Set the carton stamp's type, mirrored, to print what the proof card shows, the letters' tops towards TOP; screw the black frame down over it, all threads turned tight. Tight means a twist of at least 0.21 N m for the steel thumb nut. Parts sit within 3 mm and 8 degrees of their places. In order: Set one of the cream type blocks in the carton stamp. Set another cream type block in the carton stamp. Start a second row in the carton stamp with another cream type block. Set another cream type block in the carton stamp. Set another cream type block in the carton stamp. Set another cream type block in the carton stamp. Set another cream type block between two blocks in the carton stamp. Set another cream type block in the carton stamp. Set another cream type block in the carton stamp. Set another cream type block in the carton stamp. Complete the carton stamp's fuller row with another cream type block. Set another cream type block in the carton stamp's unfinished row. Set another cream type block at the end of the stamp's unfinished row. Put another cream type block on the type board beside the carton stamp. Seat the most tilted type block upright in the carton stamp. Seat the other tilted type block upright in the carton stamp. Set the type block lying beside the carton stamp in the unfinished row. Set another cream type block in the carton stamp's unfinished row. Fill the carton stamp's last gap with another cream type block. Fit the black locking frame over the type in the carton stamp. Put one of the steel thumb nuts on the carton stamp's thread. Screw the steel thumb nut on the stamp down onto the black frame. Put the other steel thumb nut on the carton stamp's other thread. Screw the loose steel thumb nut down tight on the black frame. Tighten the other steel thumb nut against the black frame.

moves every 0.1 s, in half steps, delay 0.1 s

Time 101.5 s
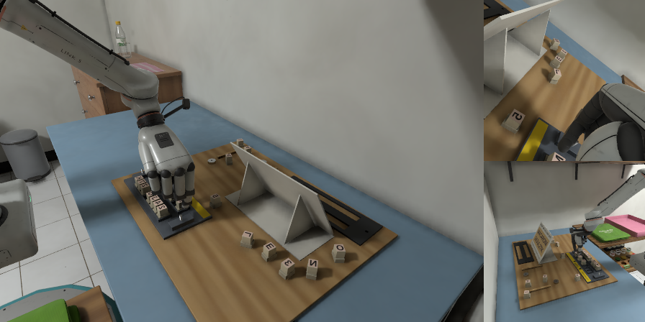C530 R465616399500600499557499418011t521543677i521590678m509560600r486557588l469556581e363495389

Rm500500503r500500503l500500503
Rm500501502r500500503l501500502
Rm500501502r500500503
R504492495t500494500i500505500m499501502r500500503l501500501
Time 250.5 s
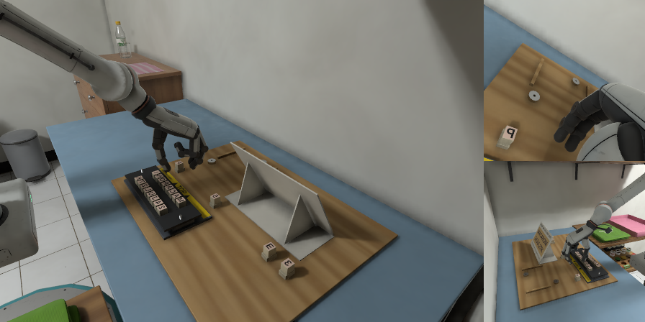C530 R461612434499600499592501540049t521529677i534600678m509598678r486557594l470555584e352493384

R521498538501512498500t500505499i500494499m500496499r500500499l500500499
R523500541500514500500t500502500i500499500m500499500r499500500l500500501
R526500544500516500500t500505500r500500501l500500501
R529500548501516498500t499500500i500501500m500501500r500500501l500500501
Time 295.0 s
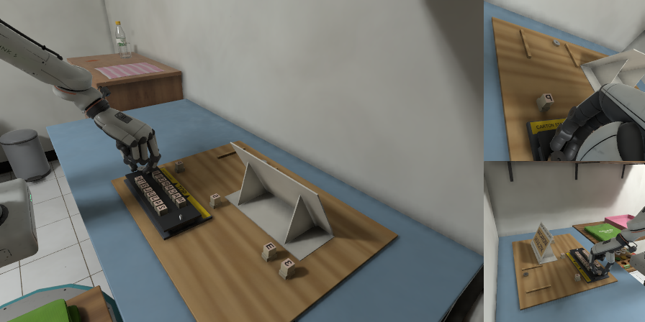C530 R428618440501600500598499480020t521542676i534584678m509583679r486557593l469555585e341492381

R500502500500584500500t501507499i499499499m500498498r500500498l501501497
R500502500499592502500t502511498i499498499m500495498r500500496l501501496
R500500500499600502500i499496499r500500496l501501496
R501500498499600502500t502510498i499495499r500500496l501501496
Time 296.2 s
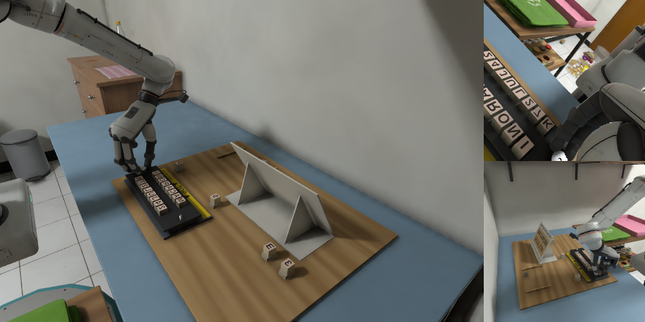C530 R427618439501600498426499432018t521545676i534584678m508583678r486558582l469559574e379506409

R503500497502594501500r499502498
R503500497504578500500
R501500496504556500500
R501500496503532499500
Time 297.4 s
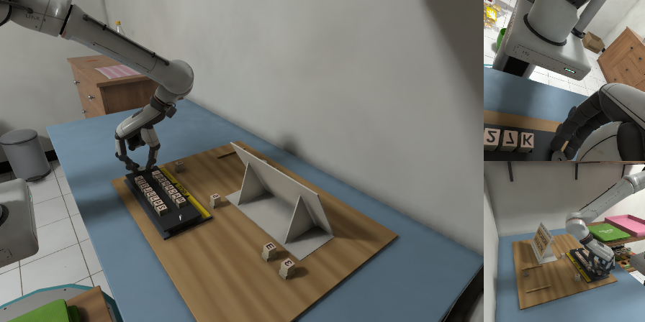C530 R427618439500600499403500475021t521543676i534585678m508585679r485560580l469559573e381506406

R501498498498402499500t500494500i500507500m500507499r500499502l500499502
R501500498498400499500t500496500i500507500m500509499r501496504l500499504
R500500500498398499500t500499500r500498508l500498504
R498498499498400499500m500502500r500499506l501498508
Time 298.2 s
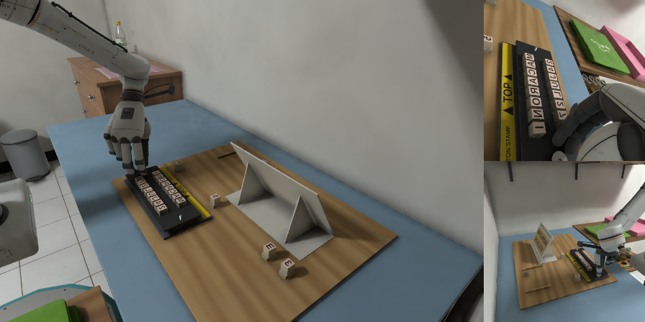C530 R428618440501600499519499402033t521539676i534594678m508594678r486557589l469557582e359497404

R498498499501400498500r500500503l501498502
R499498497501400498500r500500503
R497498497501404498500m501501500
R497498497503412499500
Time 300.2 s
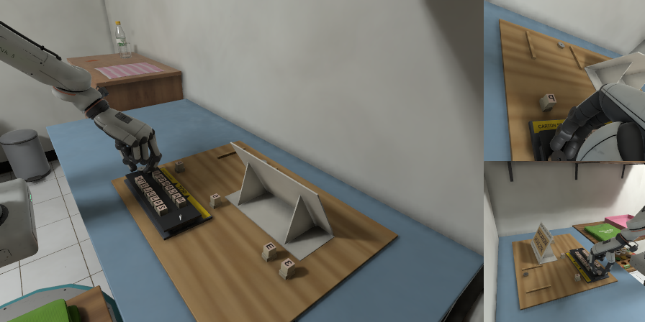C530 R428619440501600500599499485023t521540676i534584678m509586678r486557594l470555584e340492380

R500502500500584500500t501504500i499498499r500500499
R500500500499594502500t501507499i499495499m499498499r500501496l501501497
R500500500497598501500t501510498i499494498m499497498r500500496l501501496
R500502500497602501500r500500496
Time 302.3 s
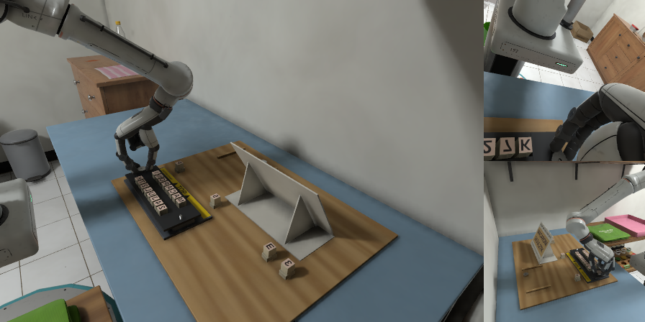C530 R427619439500600498400500498019t520543676i534583678m509584678r486560579l469559572e381505402

R503496499500474500500t500499500i500501500m500501500
R501498496503448499500t500498500m500501500
R501500498501420498500i500501499m500502499
R501498498498400499500t500497500i500502500m500502500
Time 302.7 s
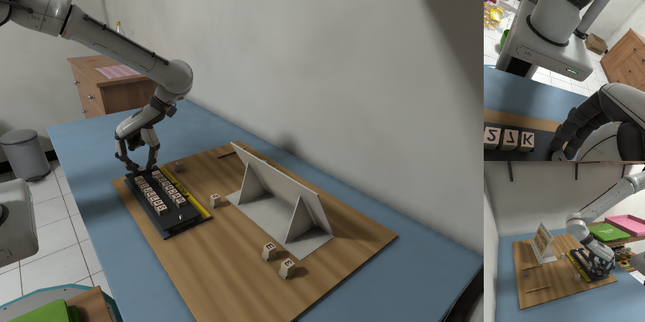C530 R427618439500600499404500471022t520542676i534584678m509586678r486560579l469559572e380506406

R500498500498390499500t500495500i500507500m500507500r500499502l500499502
R500498500498390499500t500497500i500509500m500508500r500496504
R500498500498388499500t501499500i500507500m500506500r500498509l501497507
R500498500498388499500t501501500m500502500r500499506l501498505
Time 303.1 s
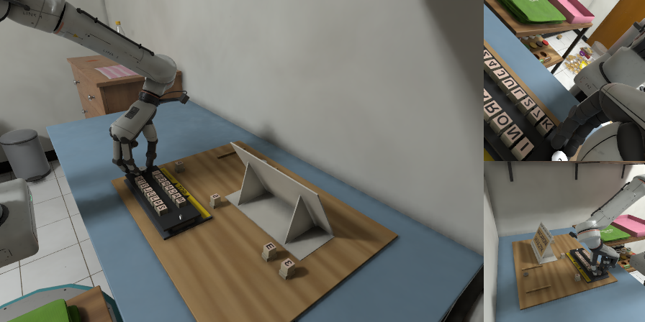C530 R428618439501600500455500411033t520538676i534592678m509593678r486557582l469558574e371503410

R501498498498386499500r500500504l501497505
R500496500499388497500r500500503l501498504
R498496499501386498500
R498498499501388498500r500500503
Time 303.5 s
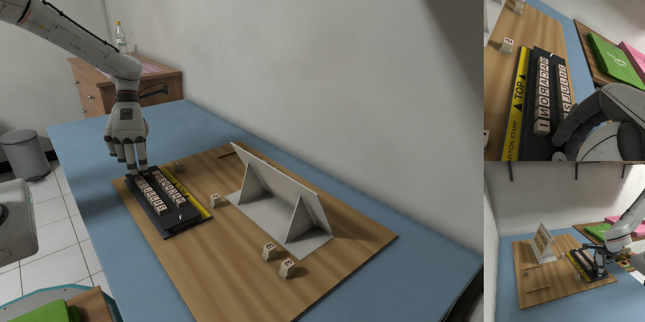C530 R428618440501600500538499408033t521539676i534594678m509593678r486557589l470554581e355495400

R498498499501390498500r500500503l500501502
R498498499501396498500r500500503
R497498497501414498500l500501502
R496498499501436498500
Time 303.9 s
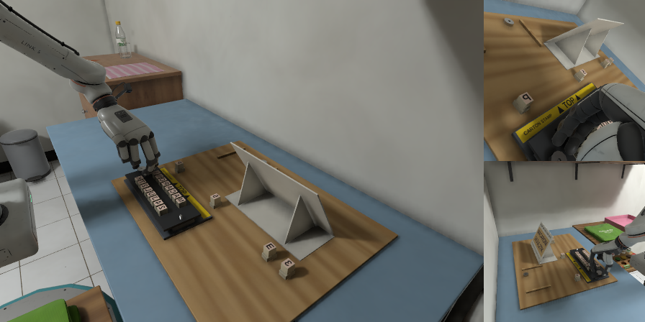C530 R428618440500600499593500463033t521539676i534594678m509593678r486557593l470555584e342492383

R500498500501464498500r500500501
Rm501502501
R501500498503498499500
hold
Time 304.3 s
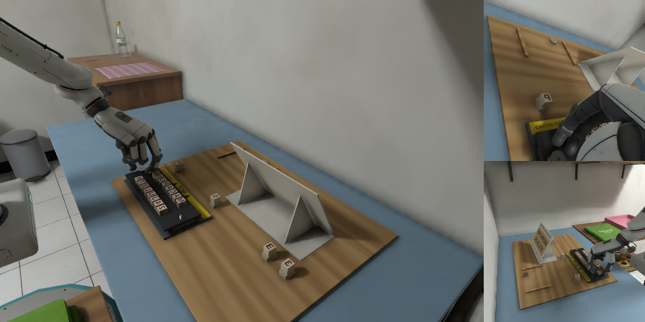C530 R428618440501600499599499485033t521539676i534594678m509593678r486557594l470555584e339492379

Rm500501500
hold
R500500500499498502500t500504500i500494500m500495500
R500500500499492502500
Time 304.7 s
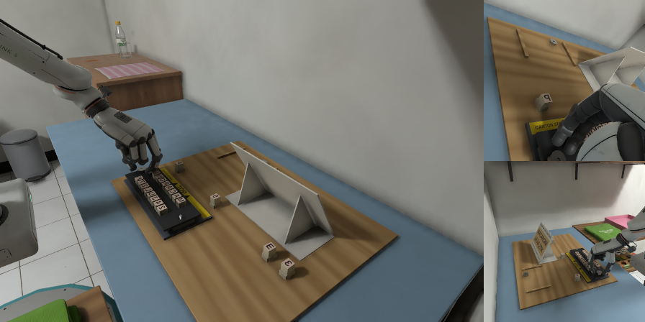C530 R428618440501600500599499486033t521539676i534594678m509593678r486557594l470555584e339492379

R500500500500488500500t500504500i500493500m500495500
Rt500504501i500493500m500494500
Rt500499500i500494500m500495500
Ri499493500m500495500
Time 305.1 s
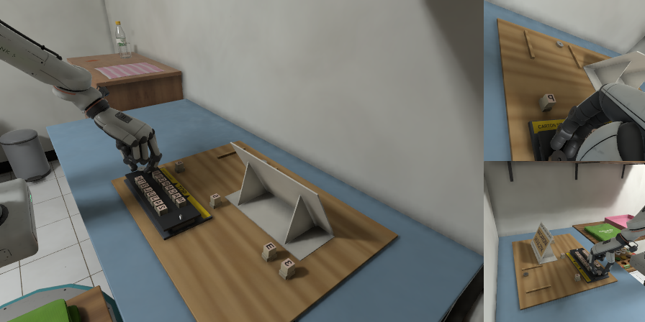C530 R428618440501600500600499491021t521543677i534585679m509586678r486557594l470555584e338492378

R501502498500510500500t500504499i499497499m499499499
R499502497500530500500t501509498i499496498m499497498r500500497l501500498
R498502499500554500500t501513497i499495497m499496497r500500496l501501496
R500500500500574500500r500500496
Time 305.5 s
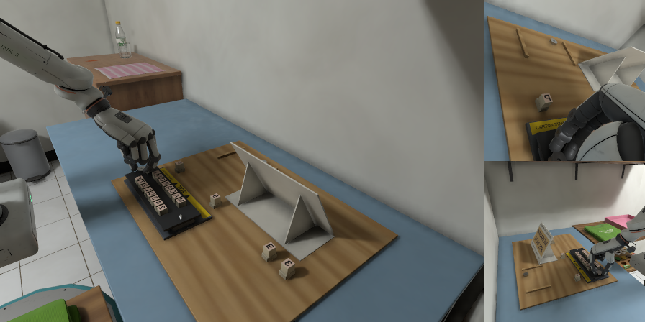C530 R428618440501600500597499476019t521544676i534583678m509585678r486557592l470555583e342492382

R501500498499590502500r500500496l501501496
R501500498499596502500t502510498r500500496l501501497
R501500498497600501500r500500496l501501497
R501500498497602501500r500501496l500501497
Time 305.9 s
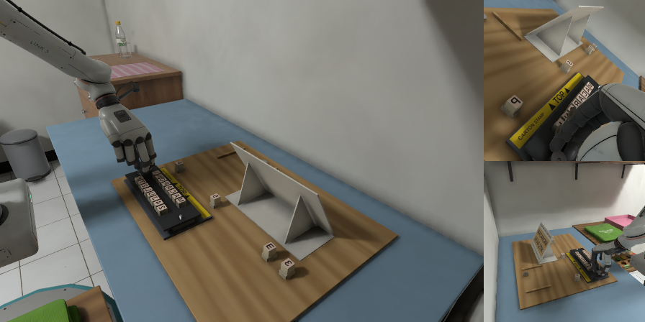C530 R428618440502600501560499420018t520544676i534583678m508585677r486557587l470557578e354495399

R501500498499600502500
R501500498501602503500r499501496l500501497
R501500498501602503500
R501500498499600502500r499501497l500501497
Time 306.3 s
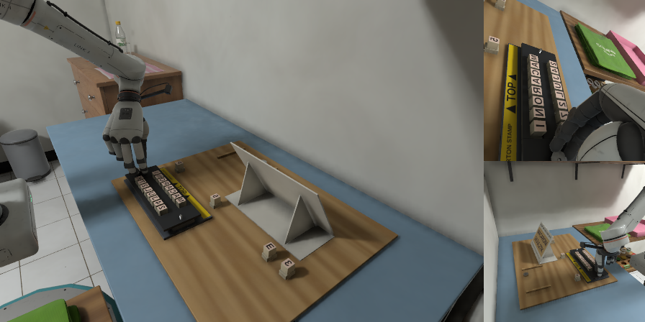C530 R428618440502600499487500401018t520545676i534583678m508585677r486558583l470558575e368502409

R501500496499600502500
R501500496502602501500t503510498r500502498l500501498
R501500496502600501500
R501500496502600501500
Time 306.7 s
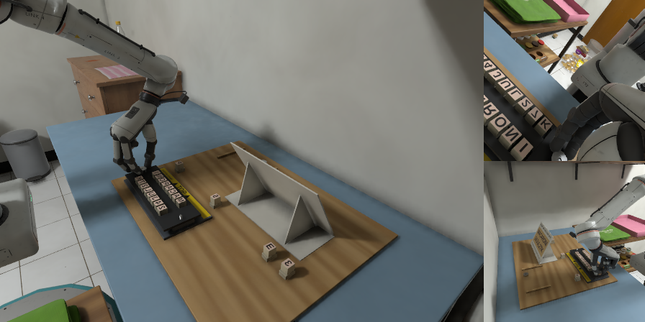C530 R428619439502600498421500438018t519545676i534583678m508585677r486559580l469559572e379506409

R501500498504588501500t504510498r499502499
R500500496504570501500
R500500496503548499500
R499500497503522499500
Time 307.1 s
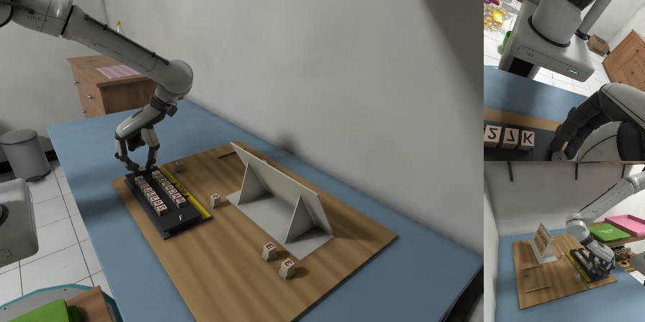C530 R427619439500600497400500493017t519546676i534583678m508585677r485561579l469560572e381506403

hold
hold
Rt503505499i499497499m500497499
Rt500501500i500499500m500499500
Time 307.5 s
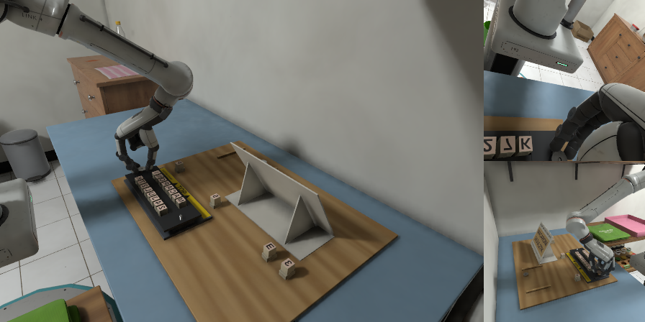C530 R427619439500600498400500498019t519545677i535584678m508586678r485561579l469560572e381505402

Rt500499500i500501500m500501500
Rt500498500i500502500m500502500
Rt501498500i500503500m500502500
Rt501497500i500503500m500503500
Rt501491500i500511500m500509500r500499502l500499502
Rt502488500i499511500m500509500r500497509l501497508
Rt503488500i500511500r500498506l501498505
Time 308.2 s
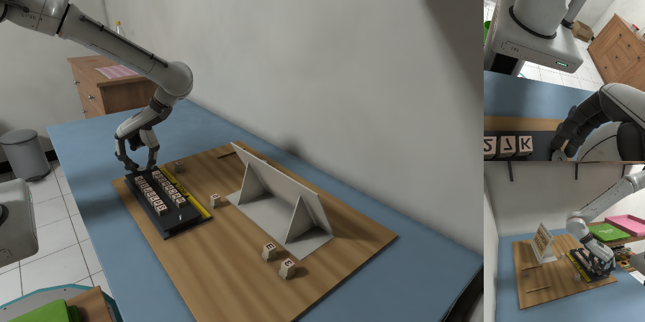C530 R427619439500600499400500498031t519539676i534591678m508593678r485560581l469559573e381505402

Ri499507500r501496506l501498508
Rt502496500r501497505l501499506
Rt500502500i499502500r500499507l501499506
Rt500506500i500499500m501499500
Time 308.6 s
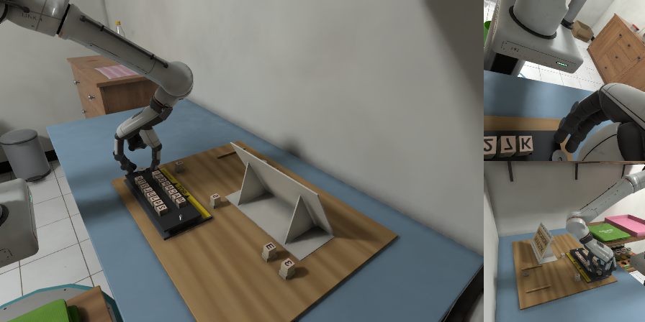C530 R427619439500600498400500498047t522530676i533600678m508597678r486556590l470556583e381505402

Rt500510499i500496500m500497499r500502499l500500498
Rt500512498i500494499m500496498r500500496l501500496
Rm500497499r500500496l501501496
R501494498t499496501i500501500m500503501r500500503l500500502
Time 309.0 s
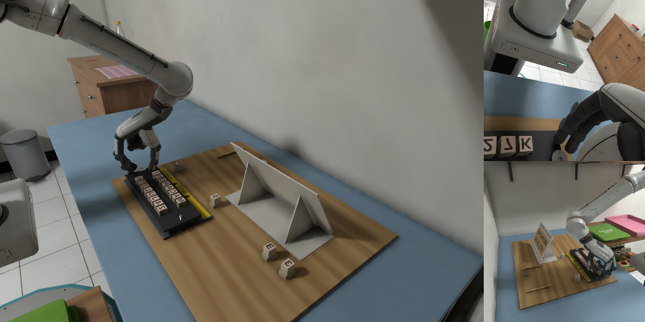C530 R427619439500600498400500498032t522541675i533595677m509594676r486557590l470556581e381505402

R499482497r500500503l500500503
R503472499500498500500r500500503
R512468503500492500500r500500502l500500501
R529474507500478500500
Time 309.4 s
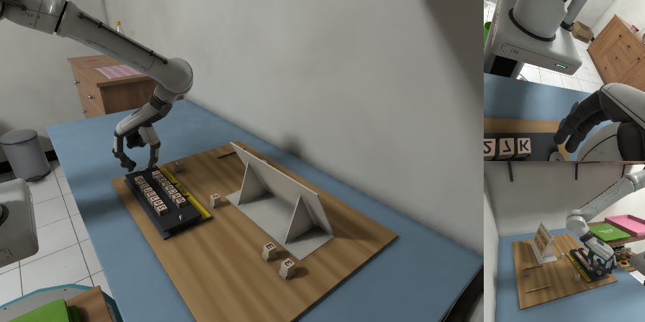C530 R428615439500600499400500497040t521536676i533597678m509597678r486557593l470556584e381505402

R553488512500458500500
R573498518498446499500
R582502521498440499500
R586502521498436499500
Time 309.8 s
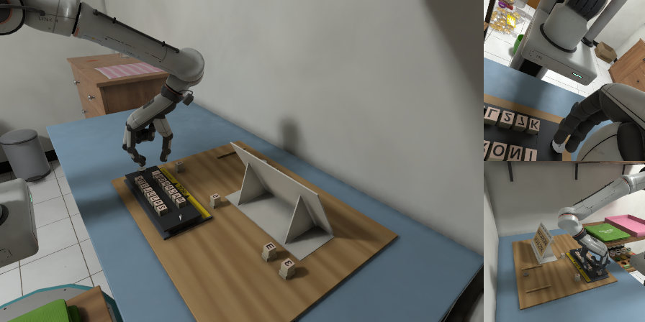C530 R441612442500600499406500465041t521535676i533597678m509597678r486557594l469556584e389513410

R586500521498436499500
R584500520499436497500
R584502520500436496500
R584500520500436496500
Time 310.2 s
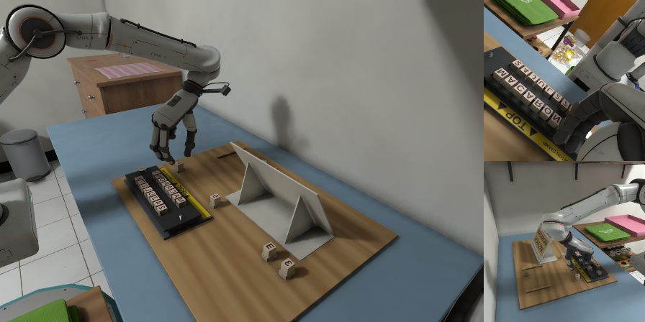C530 R460612447500600499434499425041t521535676i533597678m509597678r486557594l469556584e397525419

R586500521499436497500
R586500521499436497500
R586500521501436496500
R588498522501434496500
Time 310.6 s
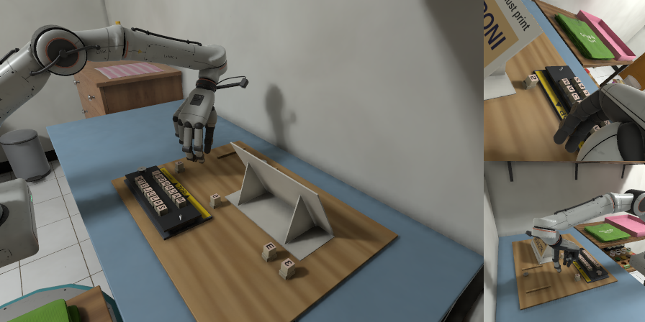C530 R479612452499600499476499403041t521535676i533597678m509597678r486557594l469556584e401535425

R586496521501434496500
R586498521501436496500
R588498522502436494500
R588498522502436494500
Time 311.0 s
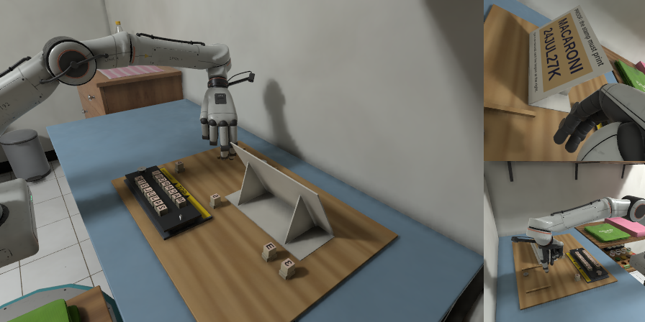C530 R498612456499600499524499403041t521535676i533597678m509597678r486557594l469556584e403540426

R588496522502434494500
R584500520502438494500
R576506519504444495500
R563518516504454495500
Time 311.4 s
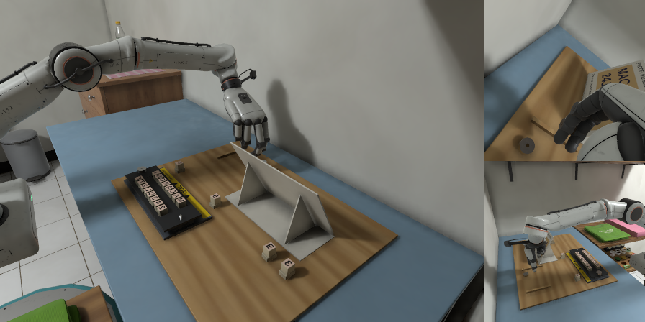C530 R516612461499600498565499424041t521535676i533597678m509597678r486557594l469556584e407543425

R538532508501472496500
R516530504
R504516501
R500502500503498497500
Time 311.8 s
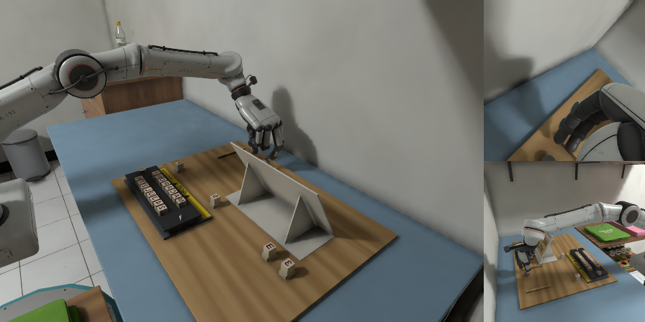C530 R523618463499600498578499437041t521535676i533597678m509597678r486557594l469556584e408545424

hold
hold
R498512499
R499524497
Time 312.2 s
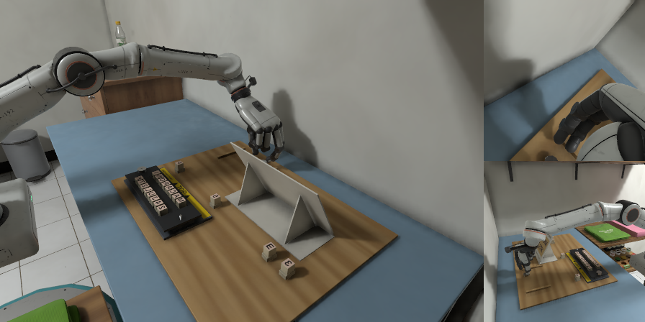C530 R523619463500600500578499438041t521535676i533597678m509597678r486557594l469556584e408544423

R499528497
R501520498
R498514499
R498510499
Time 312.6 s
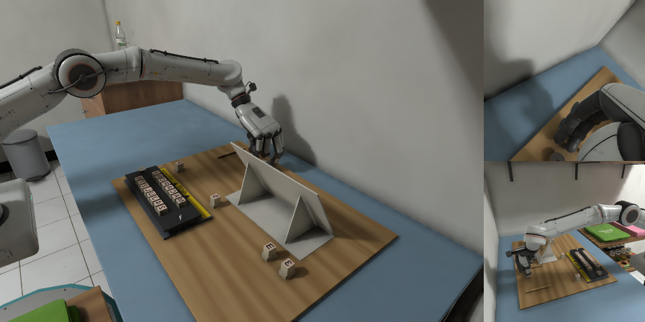C530 R523624463500600500578500438041t521535676i533597678m509597678r486557594l469556584e408545424

hold
hold
Rt500505500i500497500m500495500
hold
Ri500497500
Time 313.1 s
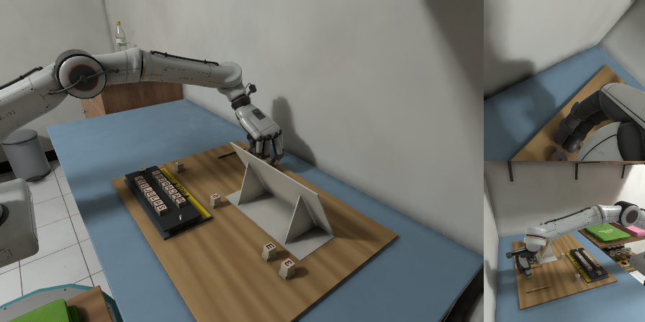C530 R523625463500600500578500438038t521536677i533596678m509595678r486557594l469556584e408545424

Rt501505500i500497500m500495500
Rt501505500i500497500
Ri500497500m500495500
Rt500506500i500497500m500495500
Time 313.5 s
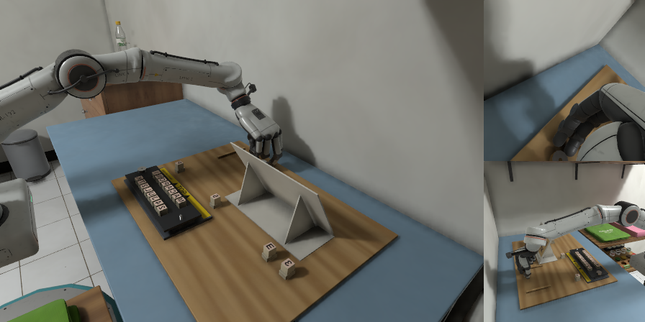C530 R523625463500600500578500438029t521540677i533592678m509589678r486557594l469556584e408545424

Ri500497500m500495500
Rt500506499i500496500m500495500
Rt500502499m501500500
Ri500496500
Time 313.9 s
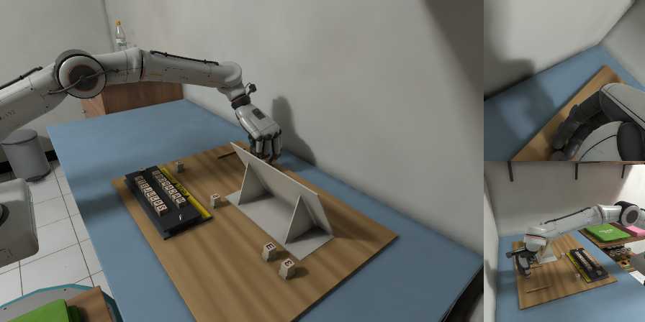C530 R523625463500600500578500438023t521542677i533588678m509585678r486557594l469556584e408545424

Ri500496500
hold
Ri500496500
Ri500501500m499499500
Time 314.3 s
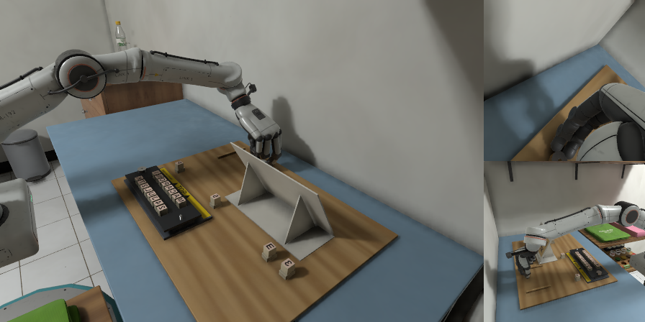C530 R523625463500600500578500438022t521542677i533584678m510586678r486557594l469556584e408545424

Rt501507499i500499500m499497499r500500499l501500499
Rt501513497i499497499m499494498r500500496l501500496
Rt502517496i499493498m500493497
Rt501515496r500500496l501501496
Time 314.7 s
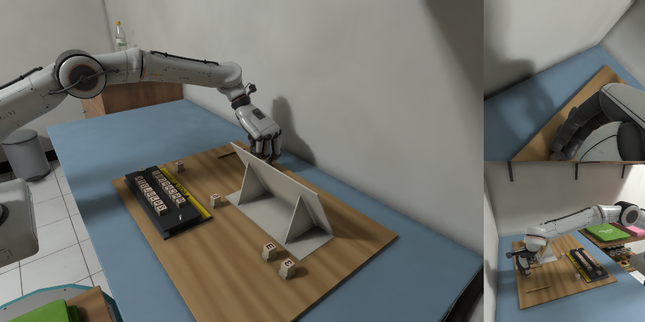C530 R523625463500600500578500438019t521544677i533584678m509585678r486557592l470556582e408545424

Rt501515496i499492498m500492497r500500496l501501496
Rr500500496
Ri499493498r500501496l500501497
Rr500501496l500501497
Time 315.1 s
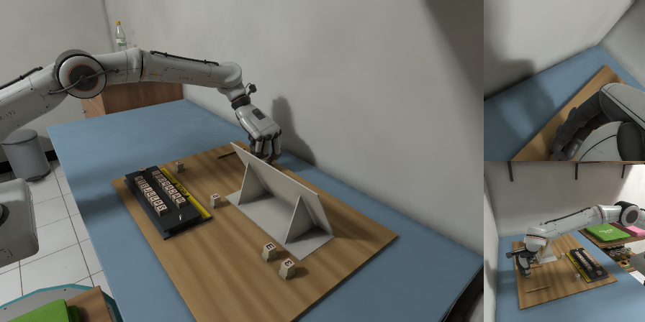C530 R523625463500600500578500438018t521544677i534583678m509585678r486557587l470557577e408545424

R497500497
R497492497r499501496l500501497
R499484497
R500474500t500511498i499496499m499494498r499501497l500501498
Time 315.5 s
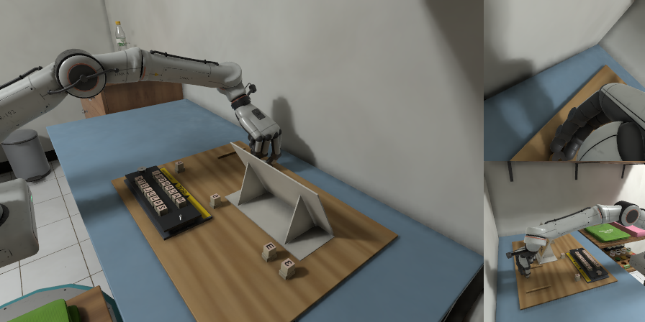C530 R523624463500600500578500438018t521544677i534583678m509585678r486558582l470559574e408545424

R496464499r500502498
R489452496t501511497i499496498
R477452489500498500500r500502499
R456466481500494500500r499502499
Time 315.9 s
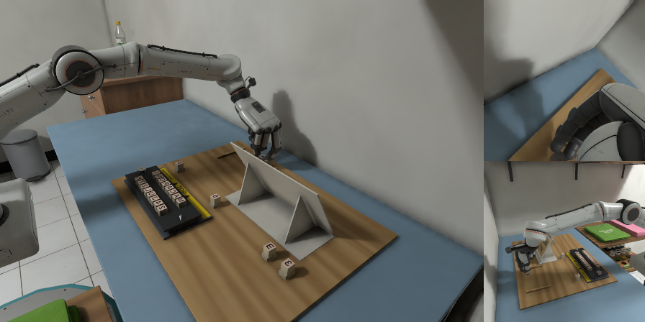C530 R522616462501600500578499438019t521544677i534583678m508585678r486560580l469559572e406539422

R439478476500492500500
R427482472500490500500t501513497i499494499m500493497
R418490468500490500500t501514496i499494498m500492497
R409498464499490502500t501515496i499493498
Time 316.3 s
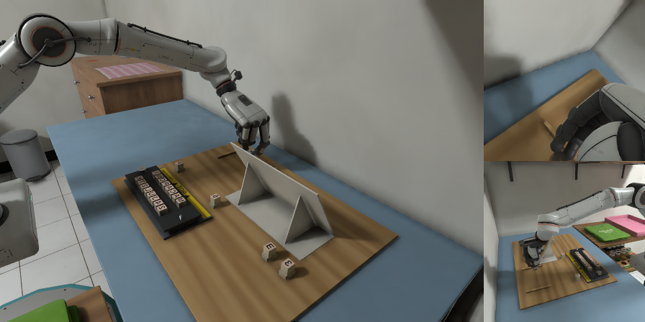C530 R508612457501600500582499443018t521544677i534583678m509585678r485561579l469559572e392518415

R399500461499488502500
R389498454499486502500
R385498442499484502500
R391500434499484504500
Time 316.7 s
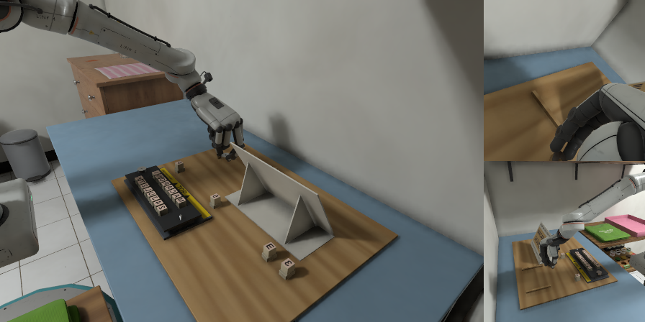C530 R486612448502600500588498452018t521544677i534582678m509585678r485561579l469559572e374502404

R403500419499486504500
R416500407499488504500
R437500392499490504500
R460500381499490504500
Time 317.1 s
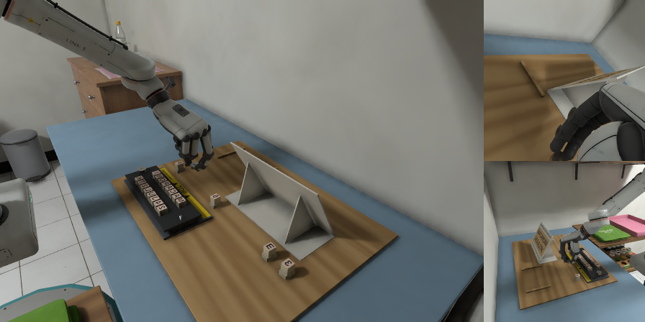C530 R466612430502600500593499462018t521544677i534582678m509585678r485561579l469559572e356494389

R484500376499492502500
R502498374497496501500
R516498377497498501500
R524500383
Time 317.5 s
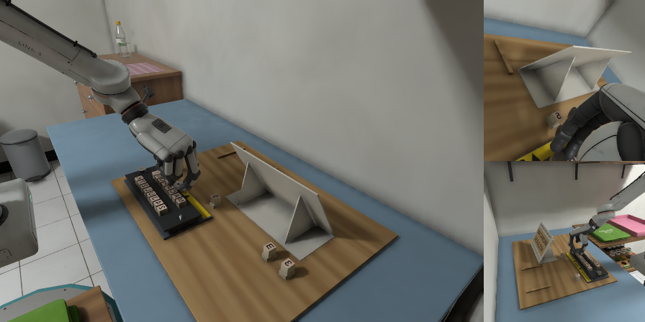C530 R463612403500600500595500468018t521544677i534582678m509585678r485561579l469559572e348492382

R522504410
R516508442498500499500
R508506475
hold
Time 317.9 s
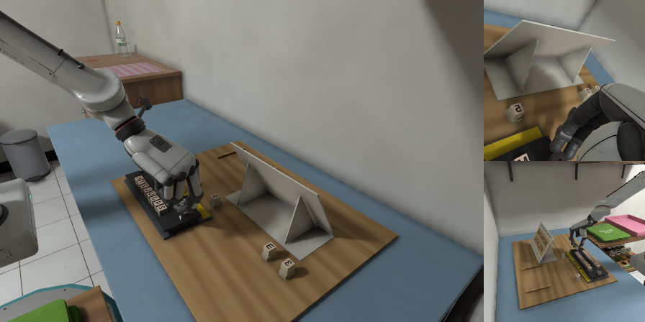C530 R467614386500600501595501468018t521544677i534582678m509585678r485561579l469559572e350492381

Rt501514496i498495498
R500498500t501511497i499496499m500494497
hold
R500500500498500499500
